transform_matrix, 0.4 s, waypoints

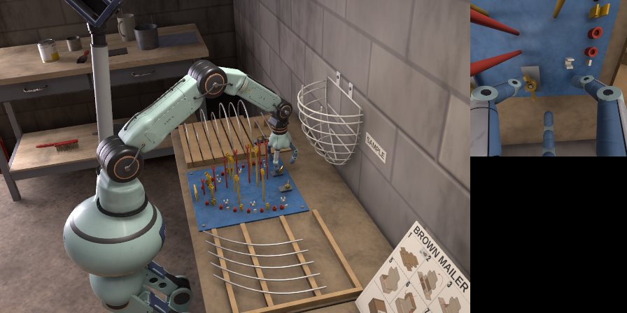R 553 222 846, 0 6 -100, 50 87 5, 80, tips 0 -48 147, 42 24 147, -42 24 146. Base. Camera 126 -1309 1871, 14 84 -53, 98 -20 -7
matrix: -0.867 0.498 0.003 0.553 0.497 0.866 0.058 0.222 0.026 0.052 -0.998 0.846; gripper: 0.080; thumb: 0.000 -0.048 0.147; index: 0.042 0.024 0.147; middle: -0.042 0.024 0.146
base: 0.000 0.000 0.000

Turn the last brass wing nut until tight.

matrix: -0.868 0.495 0.050 0.564 0.495 0.851 0.173 0.252 0.043 0.175 -0.984 0.852; thumb: 0.000 -0.049 0.147; index: 0.042 0.024 0.146
